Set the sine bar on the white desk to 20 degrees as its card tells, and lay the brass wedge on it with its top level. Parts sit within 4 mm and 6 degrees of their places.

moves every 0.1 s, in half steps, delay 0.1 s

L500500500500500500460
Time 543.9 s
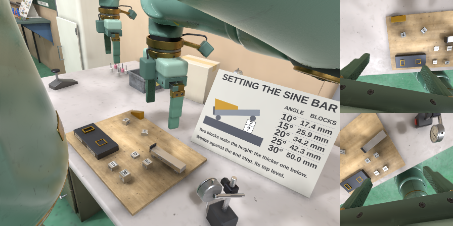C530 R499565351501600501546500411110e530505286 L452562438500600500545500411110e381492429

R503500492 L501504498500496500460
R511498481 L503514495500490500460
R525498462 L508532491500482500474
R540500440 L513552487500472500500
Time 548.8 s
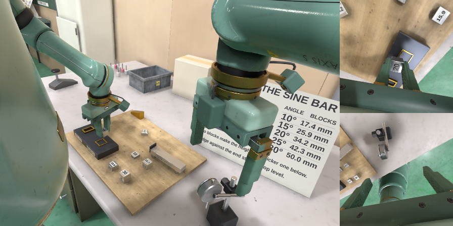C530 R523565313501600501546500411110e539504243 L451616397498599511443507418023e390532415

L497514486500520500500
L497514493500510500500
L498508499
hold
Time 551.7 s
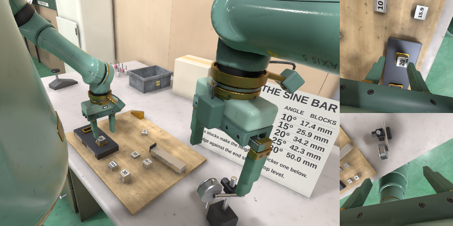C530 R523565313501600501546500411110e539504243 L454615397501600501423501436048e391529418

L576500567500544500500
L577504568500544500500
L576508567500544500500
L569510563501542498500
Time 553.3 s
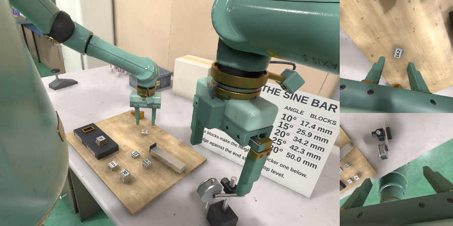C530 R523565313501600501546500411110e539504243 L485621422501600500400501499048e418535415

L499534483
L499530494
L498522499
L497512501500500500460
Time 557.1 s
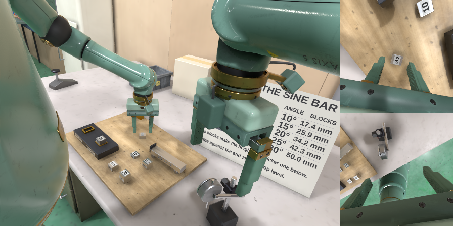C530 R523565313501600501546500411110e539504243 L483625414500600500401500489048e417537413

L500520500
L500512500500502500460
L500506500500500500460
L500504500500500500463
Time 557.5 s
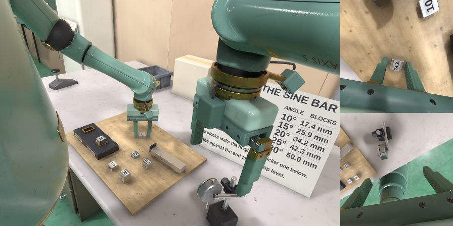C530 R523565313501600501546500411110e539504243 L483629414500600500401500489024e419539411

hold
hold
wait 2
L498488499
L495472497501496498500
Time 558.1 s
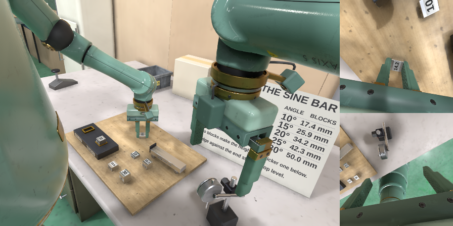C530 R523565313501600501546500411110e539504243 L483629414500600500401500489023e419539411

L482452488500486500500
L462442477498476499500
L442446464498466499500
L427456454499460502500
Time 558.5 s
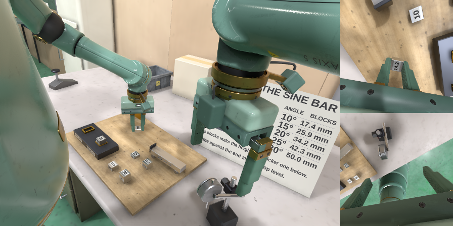C530 R523565313501600501546500411110e539504243 L477618411502600501403502476023e411536415

L419468448499458502500
L418480450499458502500
L423490453497460501500
L436498460497464501500
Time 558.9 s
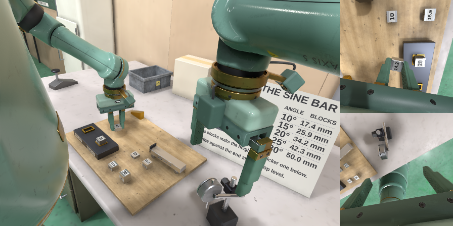C530 R523565313501600501546500411110e539504243 L460612400501600501415502447023e397530419

L451506470499470502500
L464512478499478502500
L478516486500486500500
L490516493
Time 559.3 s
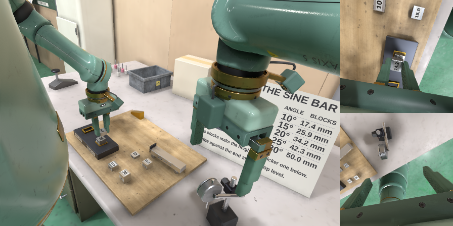C530 R523565313501600501546500411110e539504243 L450614394501600500428501431023e389527418

hold
L498502499
hold
hold
L500504500499498502500
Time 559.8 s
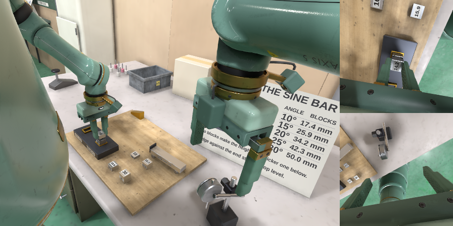C530 R523565313501600501546500411110e539504243 L450616394501600501429501430023e388528418

L500510500
L501510498
L498508499
L498504499
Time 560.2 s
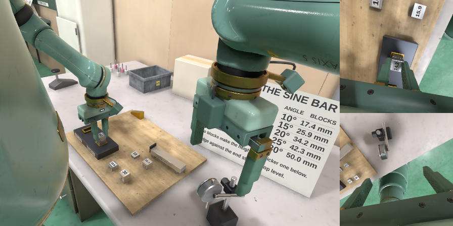C530 R523565313501600501546500411110e539504243 L450618394500600500429500429023e389529417

hold
hold
L498504499500500500530
hold
hold
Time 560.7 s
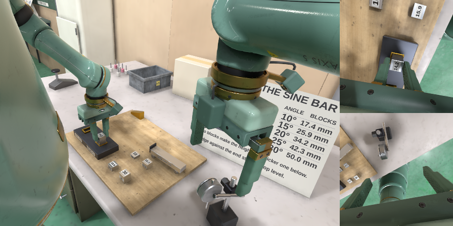C530 R523565313501600501546500411110e539504243 L450618394500600500429500429044e389530417

hold
L502490501
L503476499
L527470496500498500500
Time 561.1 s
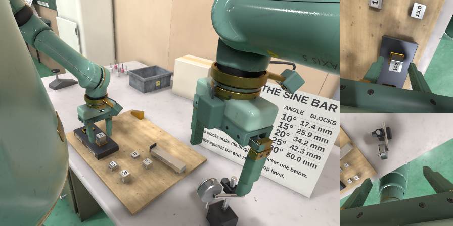C530 R523565313501600501546500411110e539504243 L450618394500600500429500429053e389529417

L565474488499496502500
L601484481499496502500
L621492477502494501500
L628500477
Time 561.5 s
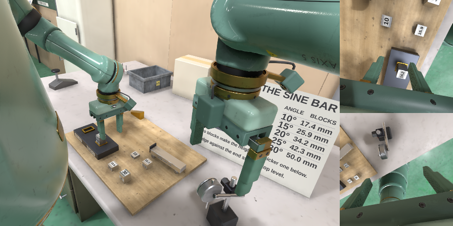C530 R523565313501600500546500411110e539504243 L463613391500600500431499428053e398534416

L628504477501496498500
L615508478501494498500
L598510483
L571510487501496498500
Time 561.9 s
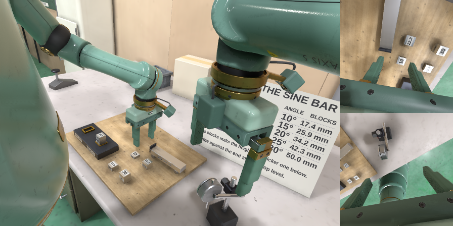C530 R523565313501600500546500411110e539504243 L490613386499600500434500425053e422543406

L546510492
L524508497
hold
hold
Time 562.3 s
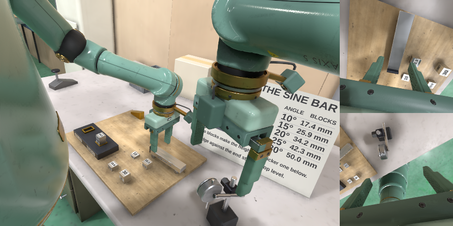C530 R523565313501600501546500411110e539504243 L501615384499600500435500424053e432544401

hold
hold
L509506494
L517514485
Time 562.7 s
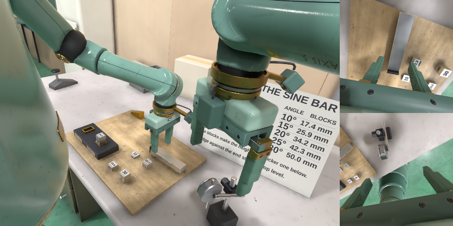C530 R523565313501600501546500411110e539504243 L501616384500600501435500424053e432544401

L523526479
L525534481
L517536485
L504532493
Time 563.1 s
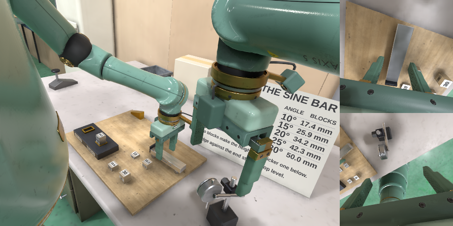C530 R523565313501600501546500411110e539504243 L506621380499600500435500424053e438546395

L498524499
L500514500498500499460
L500506500498500499460
L500502500501500498460
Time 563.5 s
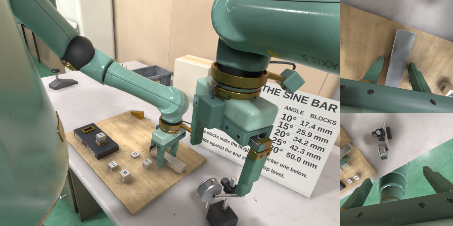C530 R523565313501600501546500411110e539504243 L507627379500600500435500424053e440547392

L499502502501500498470
L499502502500500500500
hold
hold
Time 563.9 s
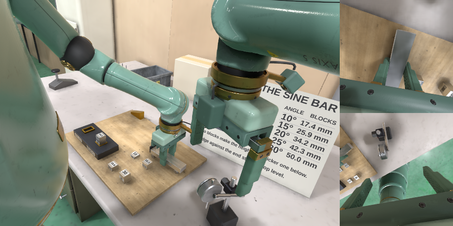C530 R523565313501600501546500411110e539504243 L507627379500600500435500424030e440547392

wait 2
L497488501
L493470503
L476448508499502494500
L451434516495502489500
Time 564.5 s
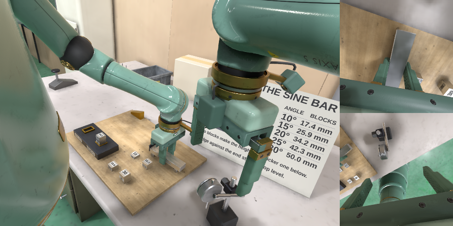C530 R523565313501600500546500411110e539504243 L506624380500600500435500424030e438546394

L426436525492502487500
L407448532490504486500
L399462533491506484500
L393470535493504486500
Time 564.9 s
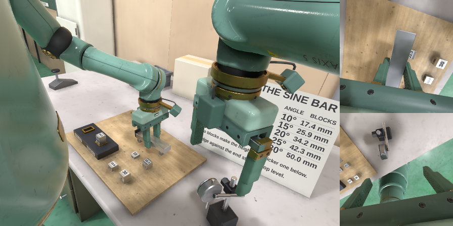C530 R523565313501600501546500411110e539504243 L491612385510599495434503425030e417543408

L392476536492504487500
L391482538492504487500
L391488538493504486500
L395492536493504486500
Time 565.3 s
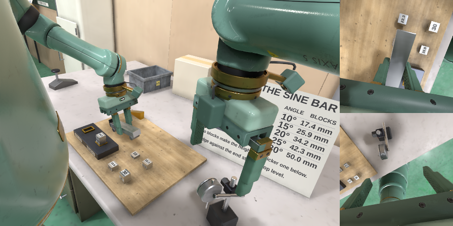C530 R523565313501600501546500411110e539504243 L468608393520597488432505427030e391529418

L407496532492504487500
L422502527493504488500
L437508523495504489500
L452510518496502492500
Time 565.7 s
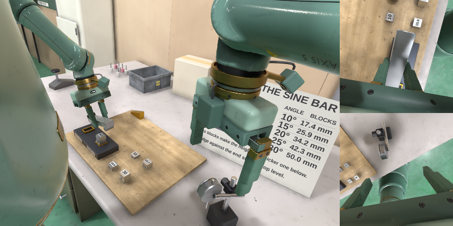C530 R523565313501600501546500411110e539504243 L448609400530594481430508429030e377510423

L471514512498502496500
L489514505
L497506501500500500500
L498498499
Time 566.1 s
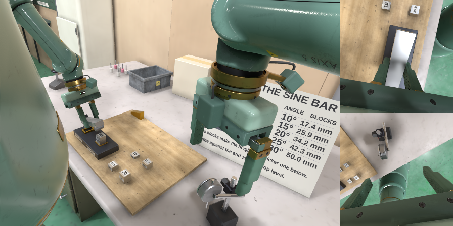C530 R523565313501600500546500411110e539504243 L441613403533592479429509430030e376507424

L498496499
hold
hold
L499496497498500499500
L501498496496500499500
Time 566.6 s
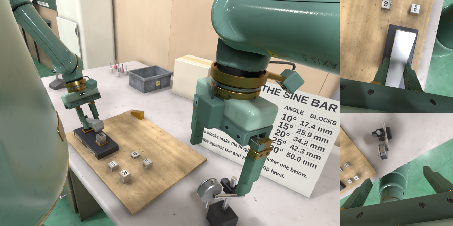C530 R523565313501600500546500411110e539504243 L441613403533592479429509430030e376507424

L501500496
L499502497
L498504499
L498502499
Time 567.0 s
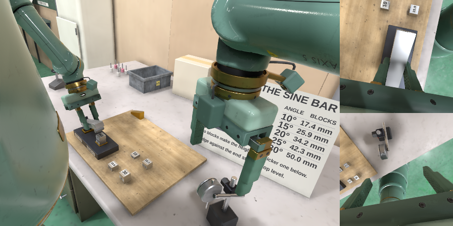C530 R523565313501600500546500411110e539504243 L441614402533591477429508430030e376508423

L498500499
L497500498
L498504499497500508500
L500510500494498513500
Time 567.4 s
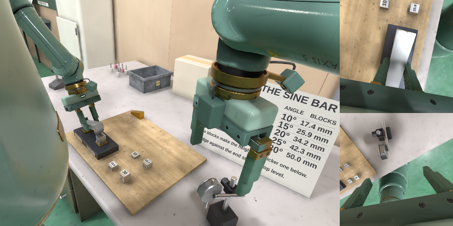C530 R523565313501600501546500411110e539504243 L441615402533592477429508430030e376509423

L504508501495498511500
L503504499499500509500
L502502501501500506500
hold
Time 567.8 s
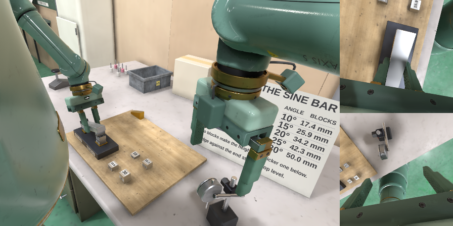C530 R523565313501600501546500411110e539504243 L441617402524594475429499429030e378512423

hold
hold
L500504500502500501519
hold
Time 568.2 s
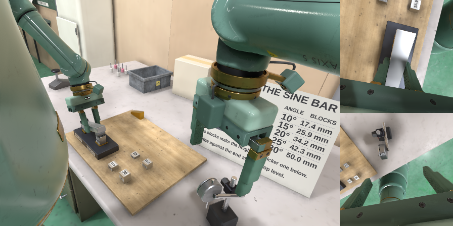C530 R523565313501600501546500411110e539504243 L441617402524594475429499429030e378512423

hold
hold
L500492500
L500478500
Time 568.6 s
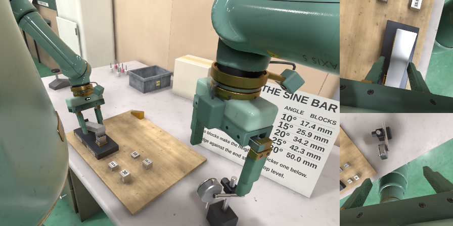C530 R523565313501600501546500411110e539504243 L441617402524594475429499429049e378513422

L503464507
L509450518502500504500
L522454543507500507500
L539476574511500512500
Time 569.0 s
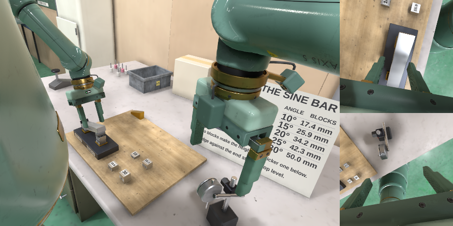C530 R523565313501600501546500411110e539504243 L442610404523594476429499429049e378507425

L551496594513498513500
L553506598511498512500
L552510602511500512500
L552514602513500513500
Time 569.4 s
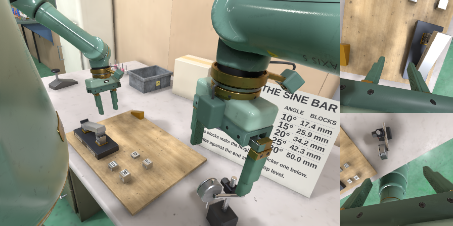C530 R523565313501600501546500411110e539504243 L452608422515598485430499429049e385512425

L552518599514500512500
L549520595514498512500
L544522582514498512500
L533524565512500511500
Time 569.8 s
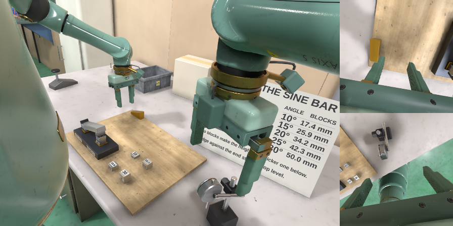C530 R523565313501600501546500411110e539504243 L464611444506600493430499429049e401523423

L523522549511500509500
L513520530
L506514513
L502506504504500501500
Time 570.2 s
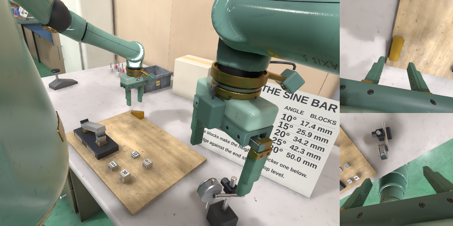C530 R523565313501600501546500411110e539504243 L470616455499600498430498428049e415528421

hold
hold
hold
L504508493
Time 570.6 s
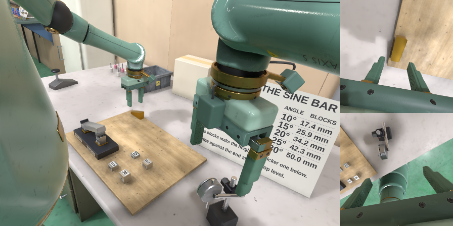C530 R523565313501600501546500411110e539504243 L470617455499600500430500428049e416529420

L512518486498502499500
L519532482
L519540482
L511540488501500498500
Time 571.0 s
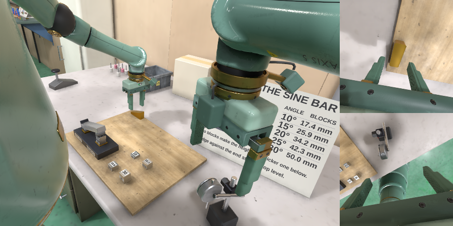C530 R523565313501600501546500411110e539504243 L473621453500600499430499429049e420531418

L502534497
L500524500
L500512500502500501460
L500506500502500501460
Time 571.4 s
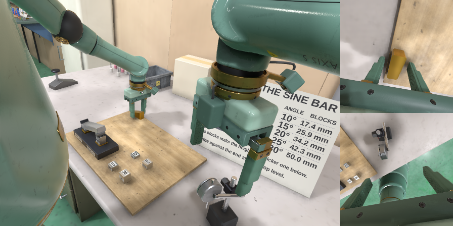C530 R523565313501600501546500411110e539504243 L474629451500600499430500429049e426534414

L500504500500500500463
hold
hold
hold
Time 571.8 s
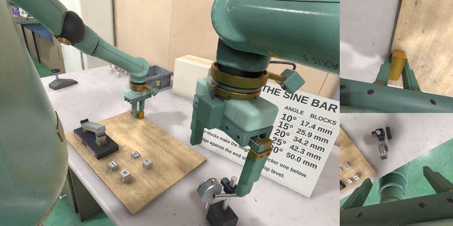C530 R523565313501600501546500411110e539504243 L474629451500600500430500429025e427535413

hold
hold
L498488499
L498472496500494500500
L491456492502478501500
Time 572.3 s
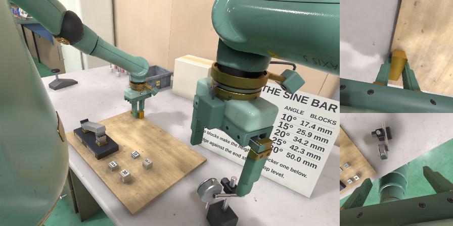C530 R523565313501600500546500411110e539504243 L474628451500600500430500428025e426534414

L482446483503462502500
L477450477502446504500
L473460475501436506500
L472468474500432507500
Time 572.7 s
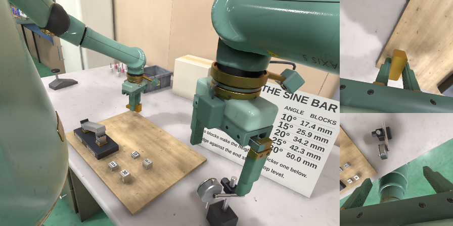C530 R523565313501600501546500411110e539504243 L470618448497600502457501410025e414530419

L471470471500430507500
L469472467500430507500
L467474466500430507500
L466478465497430508500
